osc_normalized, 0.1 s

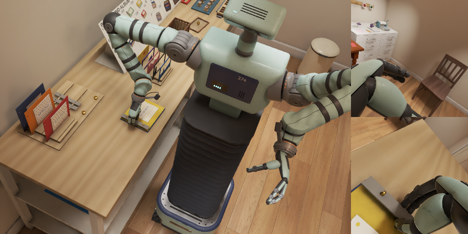R 133 -372 29, -10 0 -99, 99 -6 -10, 16, tips 12 25 105, 20 53 105, 5 53 105. L 497 206 498, 68 -58 -44, -61 -78 9, 81, tips 13 10 103, 18 -89 104, 3 -89 105. Base. Camera 1059 99 1322, -62 -18 -76, -41 90 11

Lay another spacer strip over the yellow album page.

[-0.002, -0.002, -0.009, -0.001, -0.055, 0.000, 0.97, 0.000, -0.007, 0.001, 0.000, 0.000, 0.000, 0.000, 0.000, 0.000, 0.000, 0.000, 0.000, 0.000, 0.000, 0.000, -1.00, 0.000, 0.000, 0.000, 0.000, 0.000, 0.000, 0.000, 0.000, 0.000, 0.000, 0.000, 0.000]
